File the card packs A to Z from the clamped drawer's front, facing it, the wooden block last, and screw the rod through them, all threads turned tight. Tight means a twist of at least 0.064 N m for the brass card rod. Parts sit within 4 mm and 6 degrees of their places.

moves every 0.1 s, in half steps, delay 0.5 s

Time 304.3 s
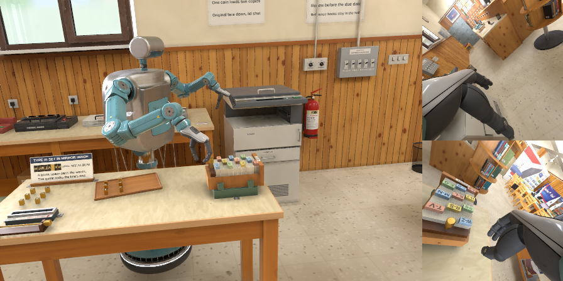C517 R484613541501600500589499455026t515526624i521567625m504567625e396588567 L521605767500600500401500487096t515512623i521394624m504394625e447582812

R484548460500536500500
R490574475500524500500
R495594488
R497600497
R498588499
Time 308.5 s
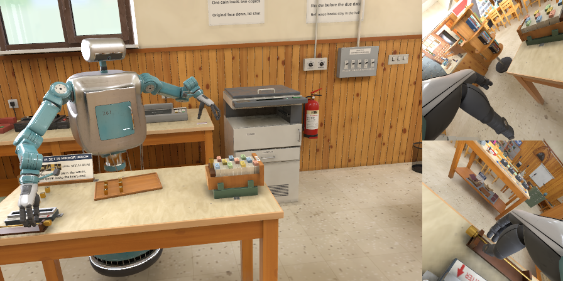C517 R331651499500600501508501400015t516533624i521562625m504563625e289598585 L492605691500600500407500538096t515512623i521394624m504394625e450582767

Ri500495500m500495500
Rt500503500i500495500m500495500
Rt500503500i500495500m500495500
Rt500503500i500495500m500495500
Rt500501499i500498499m500500499
Rt500505498i499497498m500500499
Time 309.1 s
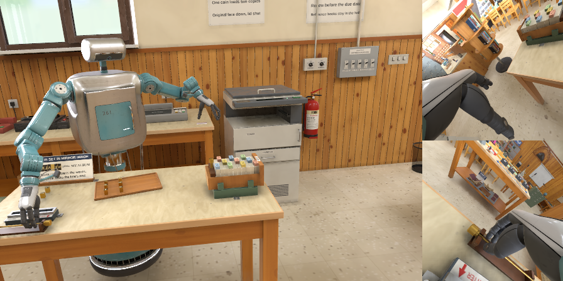C517 R331652499500600500508500400007t515536624i521557625m504558625e290599585 L492605691500600500407500538096t515512623i521394624m504394625e450582767

hold
Rt500506499m500498500
Ri500497499
Rm500497499
hold
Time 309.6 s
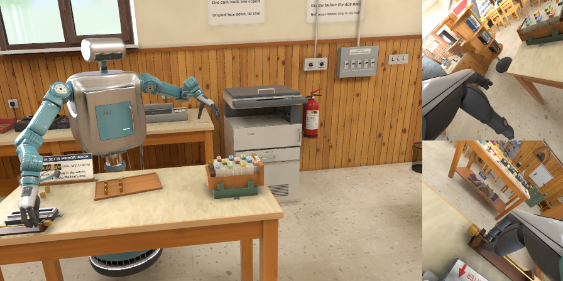C517 R331652499500600500508500400002t515536624i521553626m504553626e290598585 L492605691500600500407500538096t515512623i521394624m504394625e450582767

hold
hold
hold
hold
hold
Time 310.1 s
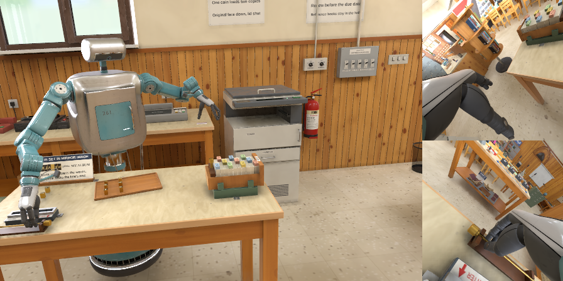C517 R331652499500600500508500400001t515538624i521553625m504554626e290599585 L492605691500600500407500538096t515512623i521394624m504394625e450582767

R500468500
R500432500
R502404501
R505396503
R515394512500498500500
R529398524500494500500
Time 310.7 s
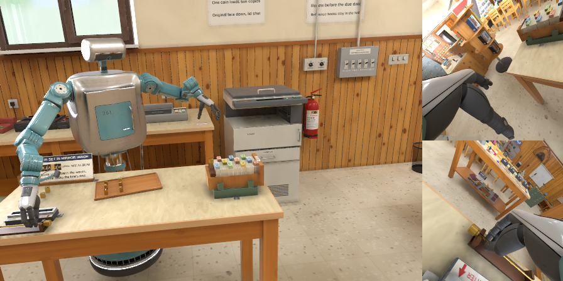C517 R331652499500600501508501400001t515537624i521553625m504553625e290599585 L492605691500600500407500538096t515512623i521394624m504394625e450582767

R549416542500490500500
R566438557500486500500
R579466569500484500500e516502496
R584484572500486500500
R586494573502486499500
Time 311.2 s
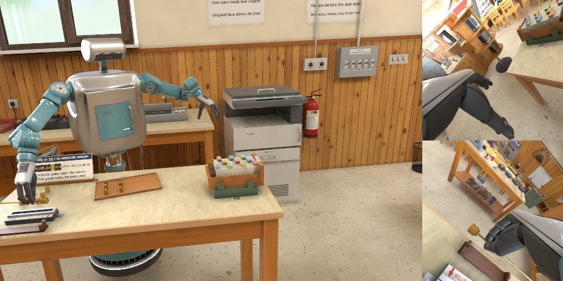C517 R333627501500600500509500400001t515537624i521553625m504553625e286593582 L492605691500600500407500538096t515512623i521394624m504394625e450582767

R586498573502486499500
R586500573502484501500
R586500573500484500500
R586500573500484500500
R586500575500486500500
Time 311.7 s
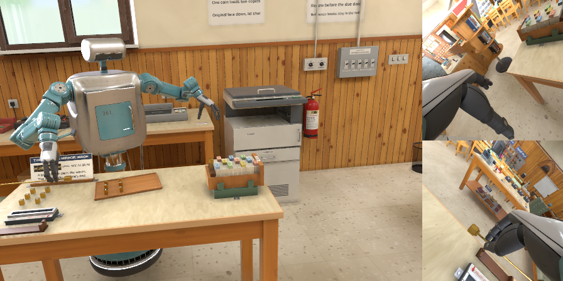C517 R351616517500600499521499402001t515537624i521553625m504553625e289592581 L492605691500600500407500538096t515512623i521394624m504394625e450582767

R586500575502486499500
R586500573502486499500
R586500573500486500500
R586500573500484500500e565502511
R586500573500484500500e565498513
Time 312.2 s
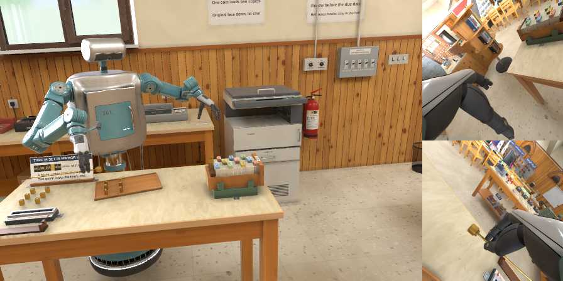C517 R376615538500600500536500407001t515537624i521553625m504553625e304598582 L492605691500600500407500538096t515512623i521394624m504394625e450582767

R586500573500486500500e568498518
R586500575501486498500e570498523
R586500575501484498500e566488516
R586498575501484498500e561468504
R586498573500486500500e563460504
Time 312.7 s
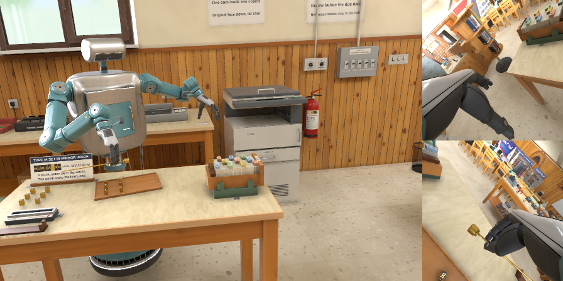C517 R399616557500600500548500412001t515537624i521553625m504553625e321599585 L492605691500600500407500538096t515512623i521394624m504394625e450582767

R586500573500486500500e569470520
R586500575501484498500e571480536
R586500575501484498500e570480539
R584498574501486498500t501505498e568462533
R584500574500486500500e566444526
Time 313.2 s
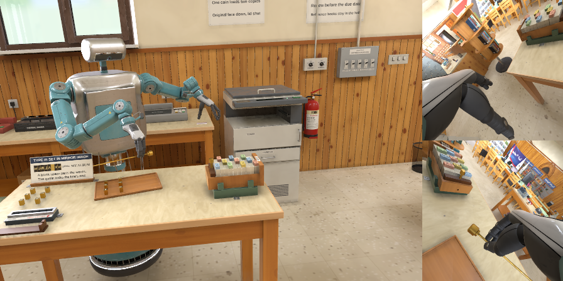C517 R421615576500600500559500419001t515537624i521553625m504553625e339594588 L492605691501600500407500538096t515512623i521394624m504394625e450581767

R583498570500486500500e565434530
R576498564501486498500e559438534
R566498557501488498500e550446538
R538498535e530468527
hold
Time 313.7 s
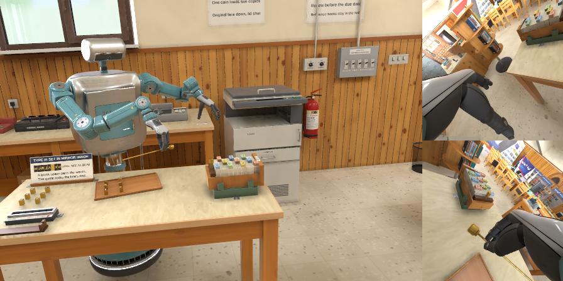C517 R442616594500600500568500427001t515537624i521553625m504553625e354588596 L492605691500600500407500537096t515512623i521394624m504394625e450582767

R500500500
hold
hold
B500502500
B501505498
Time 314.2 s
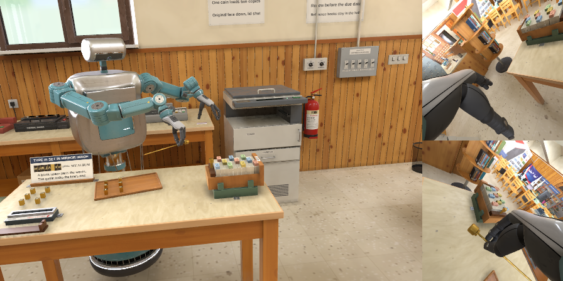C517 R457615607500600499574500433001t515537624i521553625m504553625e368574604 L492605692500600500407500538096t515512623i521394624m504394625e450581767

B502509496
B503514494
B504519492
B504524489
B505529487
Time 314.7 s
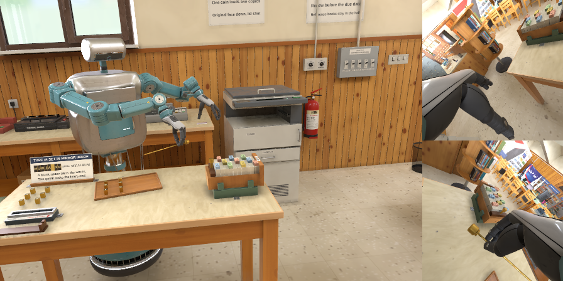C517 R457615607500600500574499433001t515537624i521553625m504553625e368574604 L492605692500600500407500538096t515512623i521394624m504394625e450581768

B506533486
B507537484
B508541482
B509545480
B510548478
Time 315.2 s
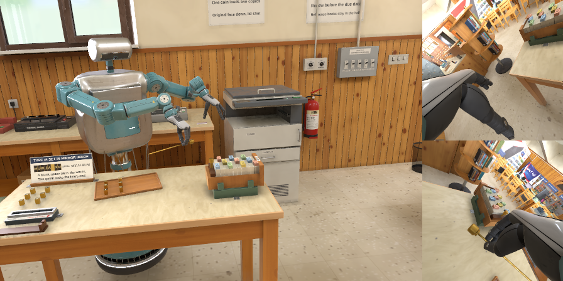C517 R464615608500600500572499431001t515537624i521553625m504553625e373574607 L502605691500600500409500540096t515512623i521394624m504394625e460581769

B511552477
B511556476
B512559474
B513561473
B513563472
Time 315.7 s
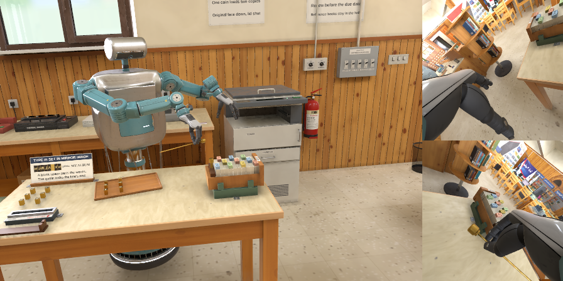C517 R480615610500600500567499425001t515537624i521553625m504553625e391574617 L525605690500600500412500547096t515512623i521394624m504394625e491581770

B513565471
B514567470
B515569469
B515571469
B515572469
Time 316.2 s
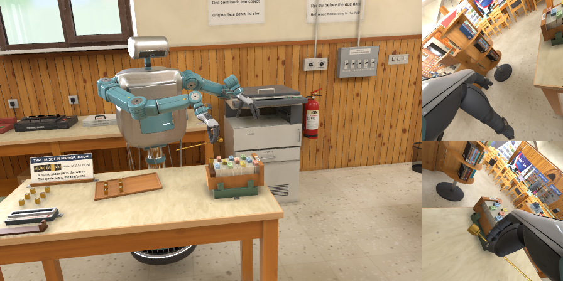C517 R500615610500600500560499420001t515537624i521553625m504553625e409574624 L551605686500600500417500555096t515512623i521394624m504394625e521581769

B515572468
B515572468
B515572468
B515571468
B515571469
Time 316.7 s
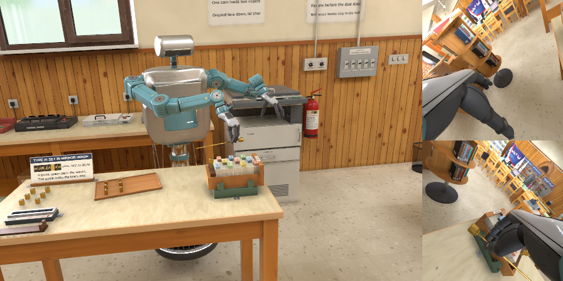C517 R525615608500600500550499413001t515537624i521553625m504553625e436574632 L585605677500600500424500564096t515512623i521394624m504394625e564581763

B514570469
B514568469
B514567470
B513565472
B513563473
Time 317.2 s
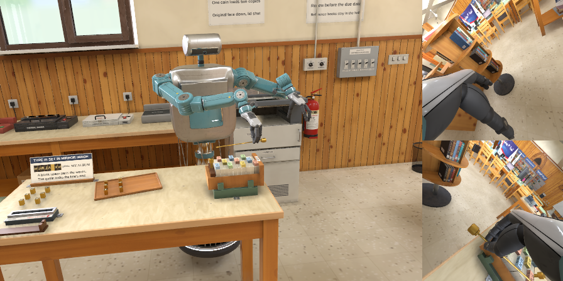C517 R551615603500600499539499408001t515537624i521553625m504553625e466574638 L619605664500600500432500573096t515512623i521394624m504394625e609581752

B512560473
B512557474
B511554476
B510551478
B509547479
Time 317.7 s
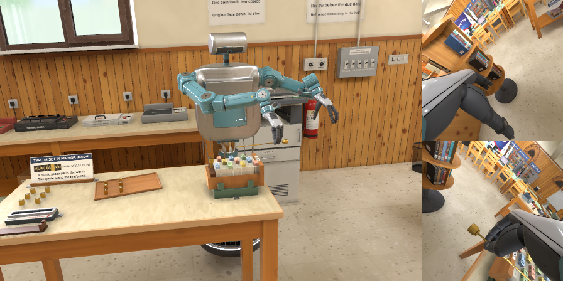C517 R575616595500600499528499404001t515537624i521553625m504553625e494574640 L649605648500600500441500581096t515512623i521394624m504394625e650581737

B509544481
B508540483
B507535484
B506531486
B505527488
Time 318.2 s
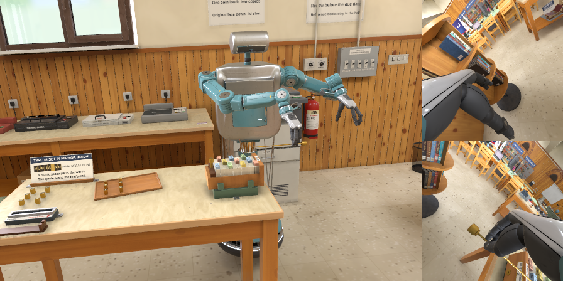C517 R594615586500600499518499402001t515537624i521553625m504553625e521574638 L674605631500600500449500586096t515512623i521394624m504394625e687581717

B504522490
B503517492
B502512495
B501508497
hold
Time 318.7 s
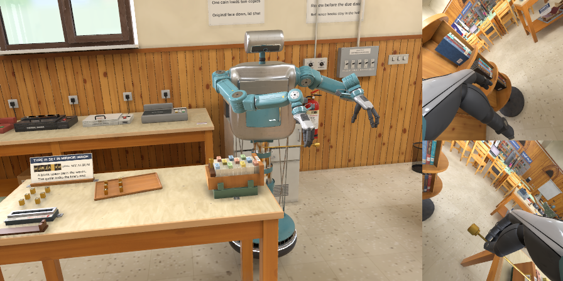C517 R604615580500600499513499401001t515537624i521553625m504553625e533574636 L686605621500600500454500589096t515512623i521394624m504394625e702581707

hold
hold
hold
hold
R496520499e492502498
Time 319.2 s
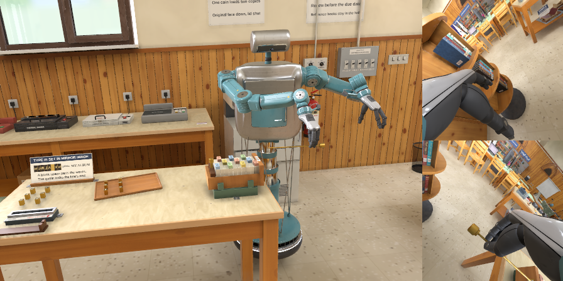C517 R609615577500600499511499401001t515537624i521553625m504553625e540574635 L692605617500600500456500590096t515512623i521394624m504394625e711581701

R490540497500498500500e486502496
R487552494501498498500e482502497
R487556494501498498500t499505499e484508500
R487562494501498498500e489520503
R485566494501498498500
